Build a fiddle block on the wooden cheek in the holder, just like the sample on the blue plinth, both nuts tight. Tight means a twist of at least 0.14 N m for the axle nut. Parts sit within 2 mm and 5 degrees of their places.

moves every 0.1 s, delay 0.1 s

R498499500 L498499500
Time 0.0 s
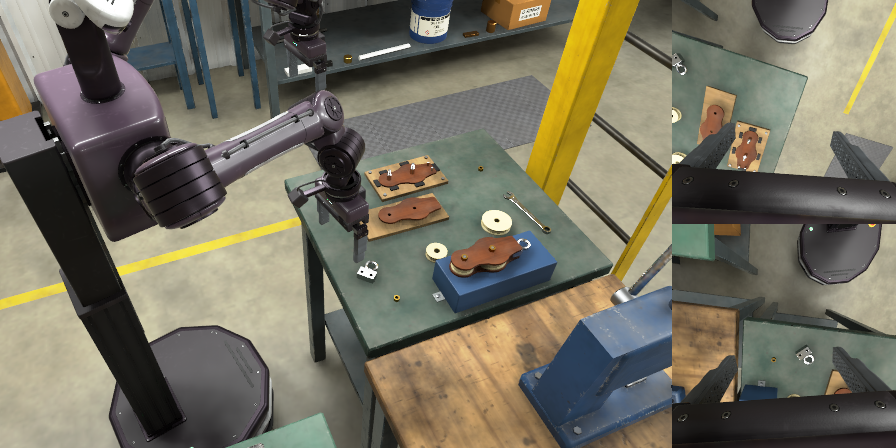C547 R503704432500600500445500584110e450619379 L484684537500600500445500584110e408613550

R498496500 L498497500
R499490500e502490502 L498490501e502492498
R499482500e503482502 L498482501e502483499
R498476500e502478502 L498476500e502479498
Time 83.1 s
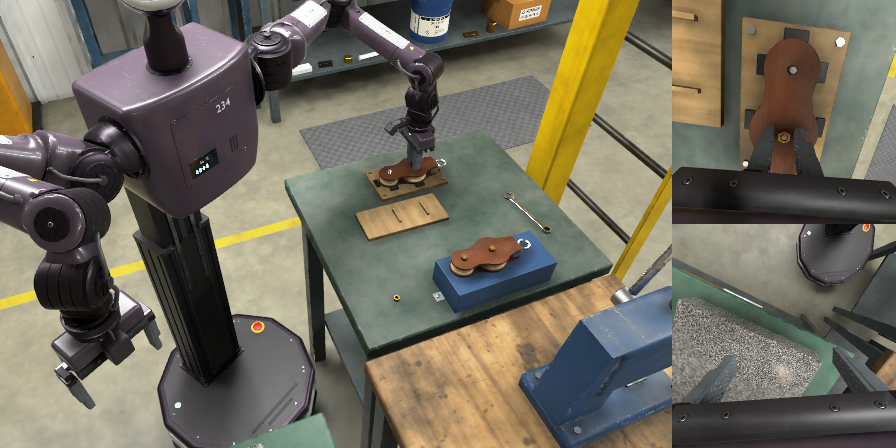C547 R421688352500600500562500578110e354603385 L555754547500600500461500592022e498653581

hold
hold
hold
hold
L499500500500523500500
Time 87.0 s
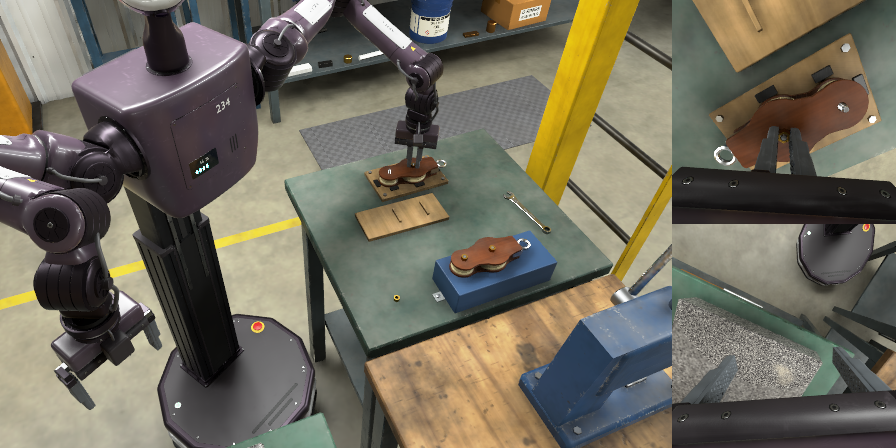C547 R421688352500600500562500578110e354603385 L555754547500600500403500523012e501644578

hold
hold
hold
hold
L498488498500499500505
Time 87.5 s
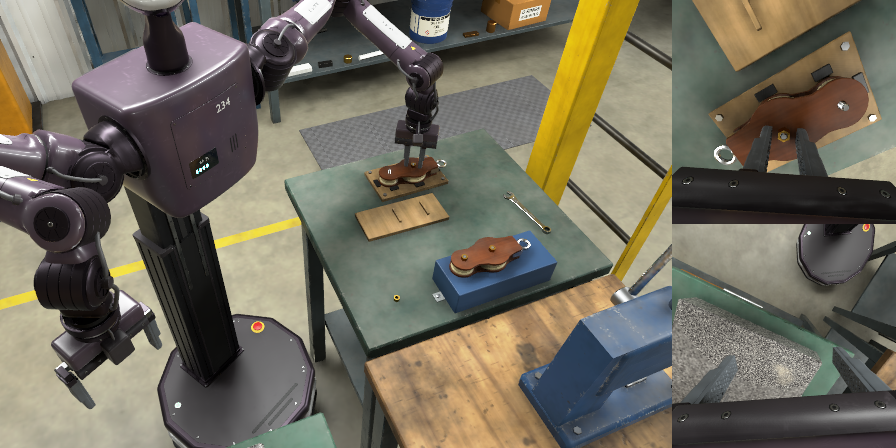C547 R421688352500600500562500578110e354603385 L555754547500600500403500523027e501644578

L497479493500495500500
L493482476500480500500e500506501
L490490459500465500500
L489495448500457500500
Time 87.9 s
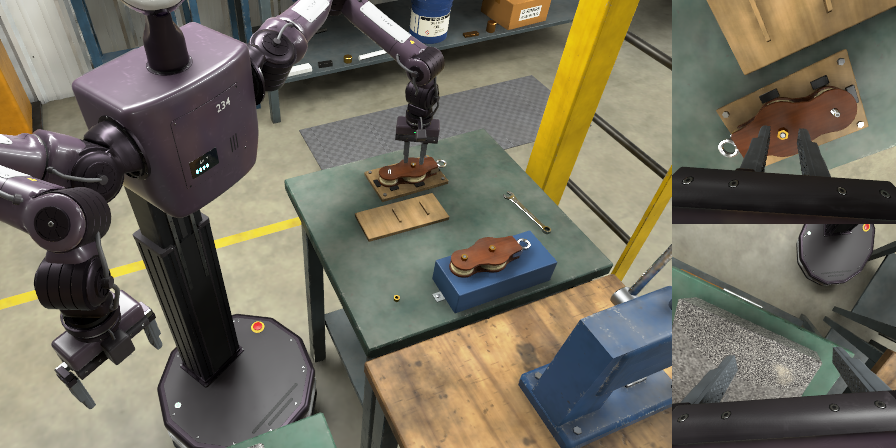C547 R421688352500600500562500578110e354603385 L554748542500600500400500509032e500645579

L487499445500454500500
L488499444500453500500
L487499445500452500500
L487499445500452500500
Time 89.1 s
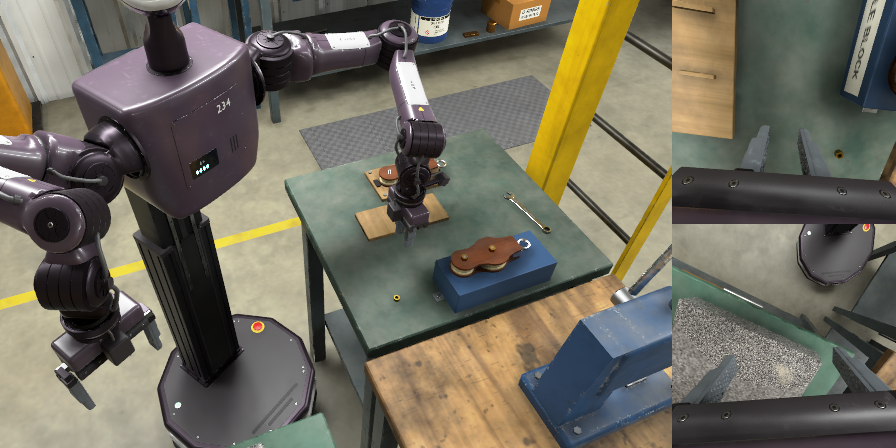C547 R421688352500600500562500578110e354603385 L540747468500600500546500411032e536659538

L489502453500458499500e509484445
L491505461500464500500e503498457
L493508469499470500500e500509466
L495513481499477500500e499511477
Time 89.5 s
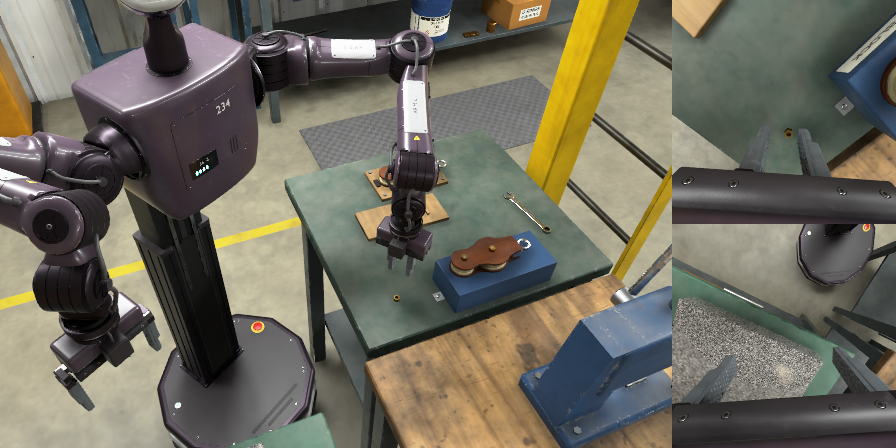C547 R421688351500600500562500578110e354603385 L536748446500600501590500456032e540654515

L497514491499483500500
L499508497499491500500
hold
L500499501500500500500
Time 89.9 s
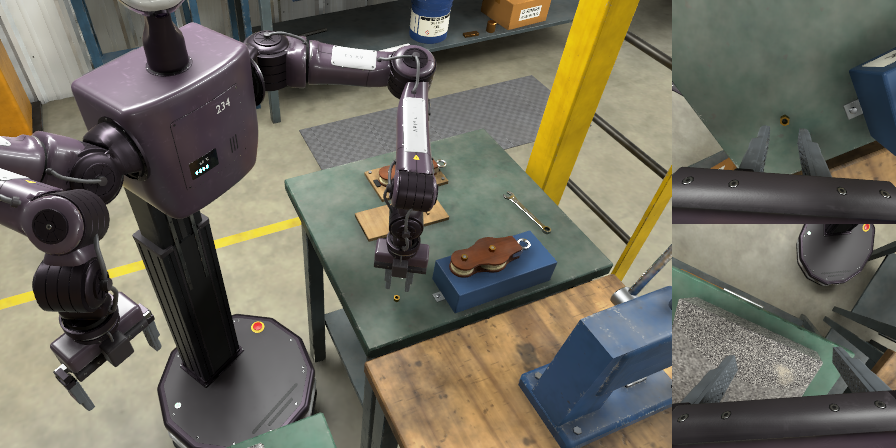C547 R421688352500600500562500578110e354603385 L535753440500600500598500481032e540658509

hold
L499501501
L500508501
L500516502
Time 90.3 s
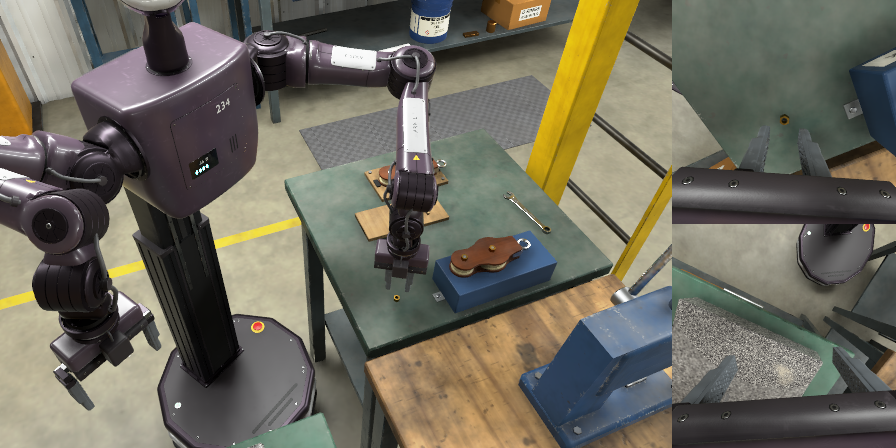C547 R421688352500600500562500578110e354603385 L535753440500600500598500481032e540658509

L499520502
L500519501500499500500
L500516501
L500511501
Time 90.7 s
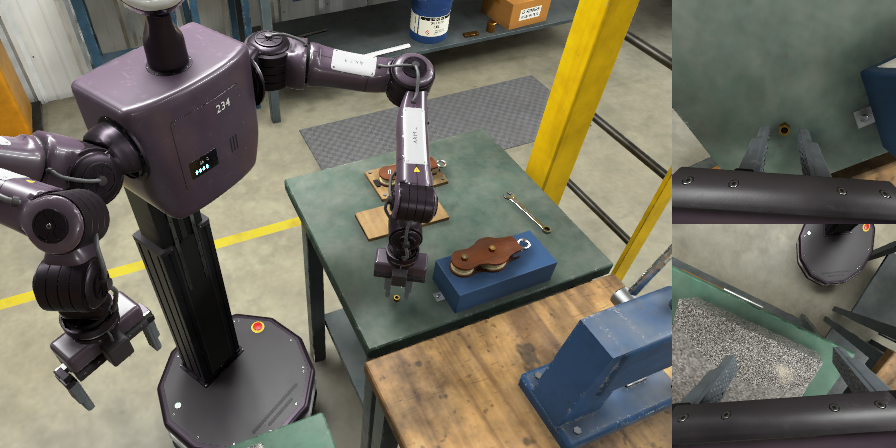C547 R421688352500600500562500578110e354603385 L535762440500600500598500482032e540662507

L499506501
hold
hold
hold
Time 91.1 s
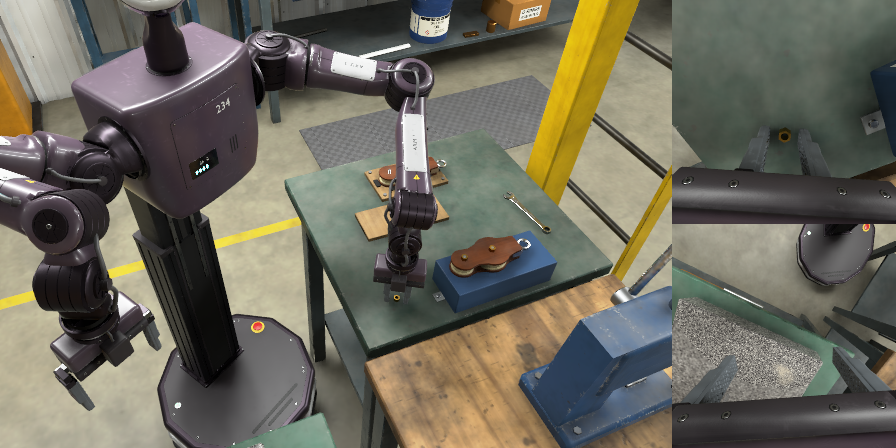C547 R421688352500600500562500578110e354603385 L535765440500600500598500482032e539664506

hold
hold
L501499502
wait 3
L499500502500500500468
hold
hold
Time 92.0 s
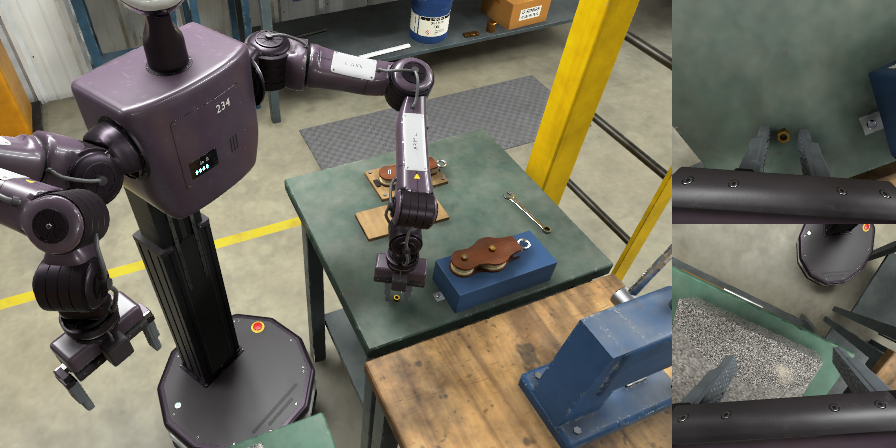C547 R421688352500600500562500578110e354603385 L535765440500600500598500482032e539664507

L500499501
hold
hold
L500493501
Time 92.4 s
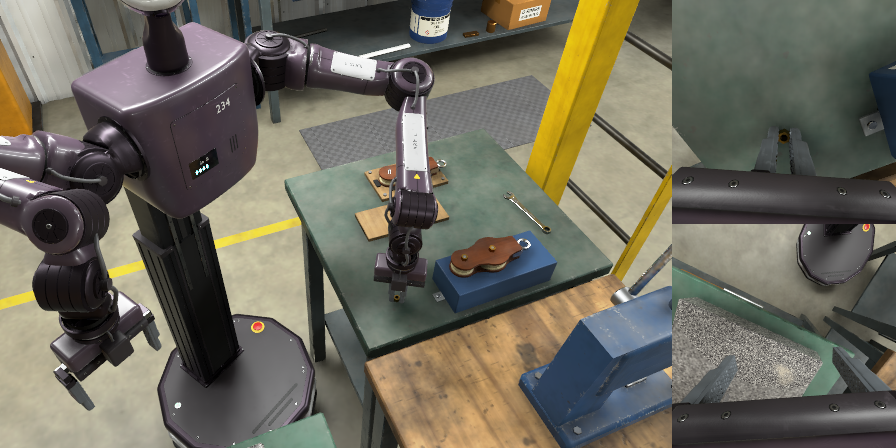C547 R421688352500600500562500578110e354603385 L535765440500600500598500482012e539664507

L500481501499498500500
L500467505499491500500e503483510
L499457513500479500500e503477514
L500458526501470500500e503470523
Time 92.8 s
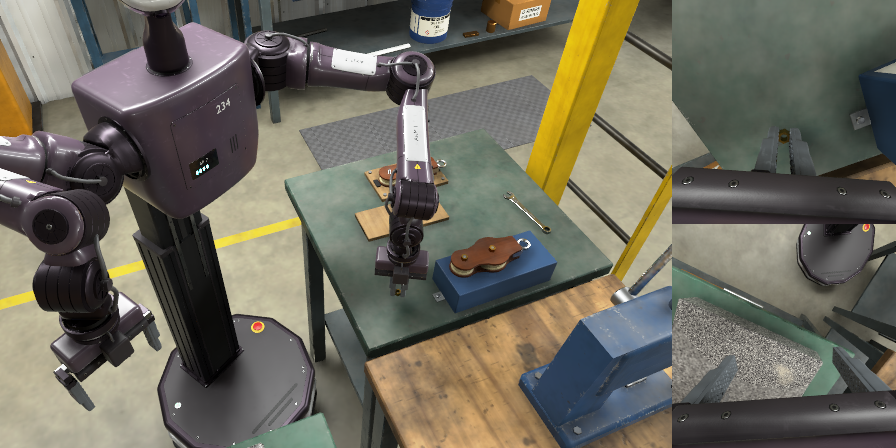C547 R421688352500600501562500578110e354603385 L536757441500600499599500488012e540660510

Re503501498 L502468542501467500500e499472537
L503481553500466500500e495479548
L503492559500465501500e490492554
L503499560500465501500e485503557
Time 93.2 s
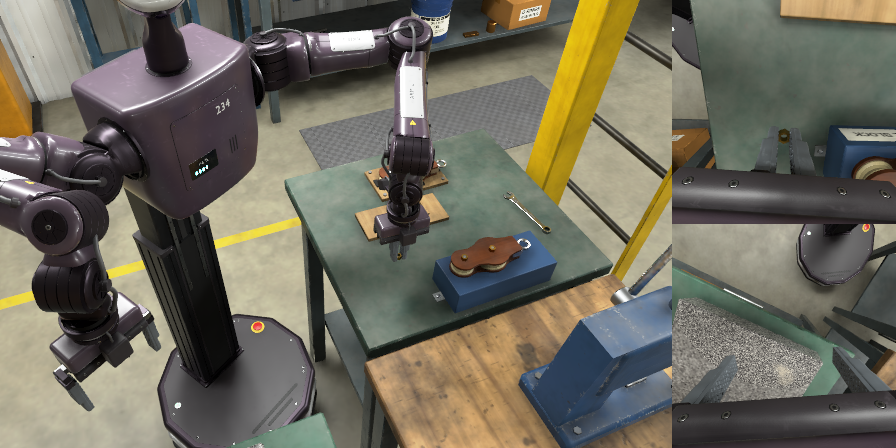C547 R421688352500600501562500578110e354603385 L536743457501600500593499536012e539648526

L503500560500466500500e479506558
L502500560500466500500
L502500559500466500500
L502500559500466500500
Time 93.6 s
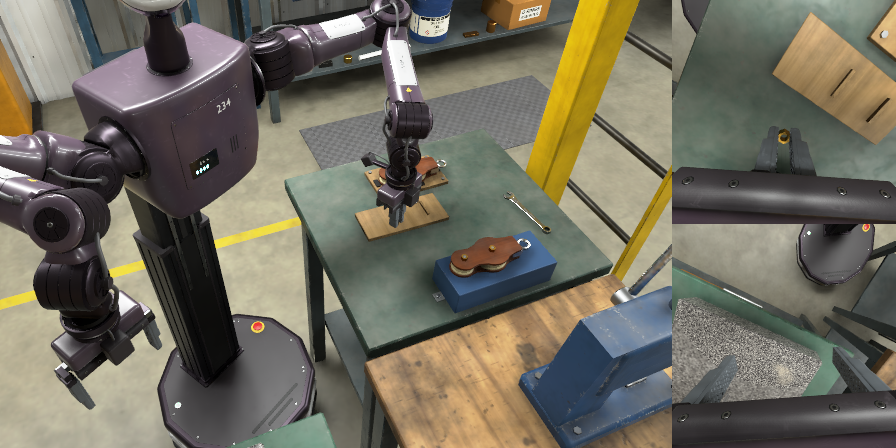C547 R421688352500600500562500578110e354603385 L537742484500600499561500579012e529650553

L502500559501465501500
L502500559501465501500
L502500559500466500500e453504534
L502500556500468500500e456495528
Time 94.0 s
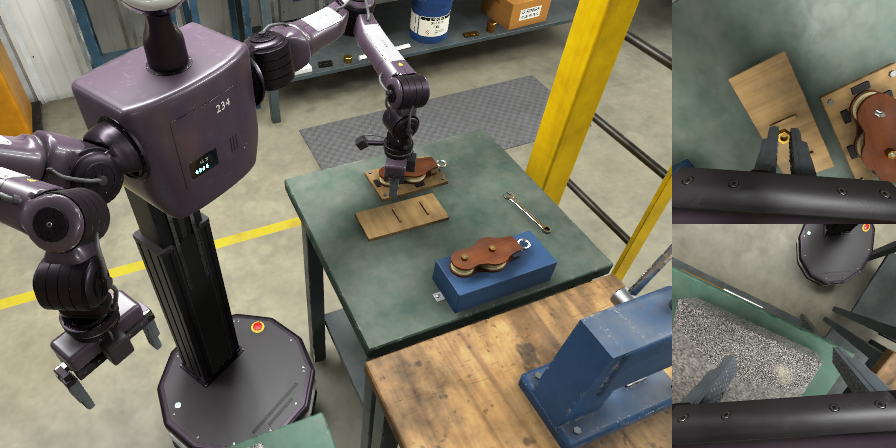C547 R421688352500600500562500578110e354603385 L537742510499600500512500599012e509655574

Re501499499 L502500553501469500500e463486519
L502501546501473499500e471485512
L502502537500478499500
L501504526500484500500
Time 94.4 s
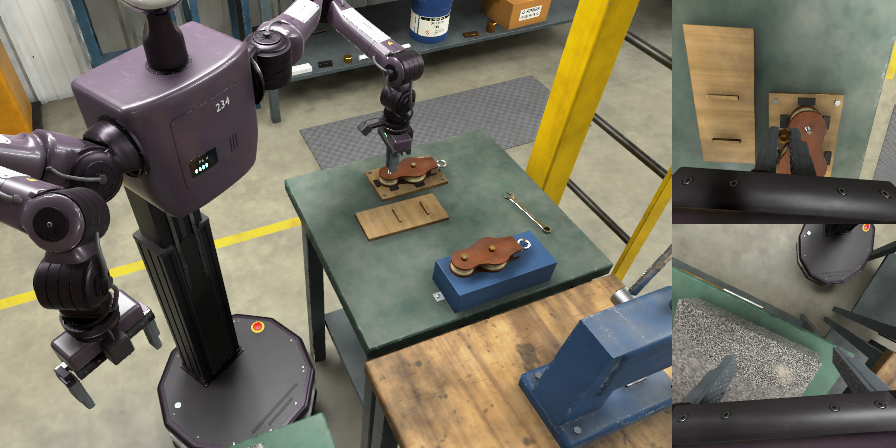C547 R421688352500600500562500578110e354603385 L538743533500600500466500594012e491650583

L500508516500490500500
L500508508500495500500
L499503503501498500500
hold
